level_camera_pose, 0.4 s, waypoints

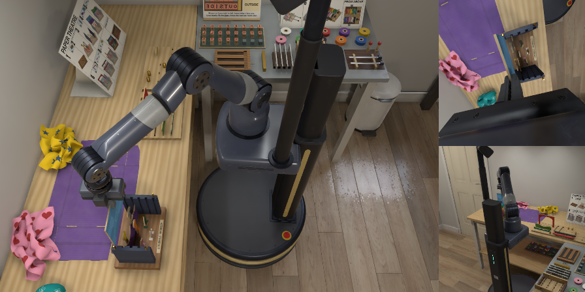R -316 1010 474, -2 100 0, 100 2 -2, 3. Base. Camera 1293, 0 83 56, 100 0 0
R421753369498600500600502498003 B500500500

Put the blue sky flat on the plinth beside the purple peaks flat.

R421755369498600500600502498000
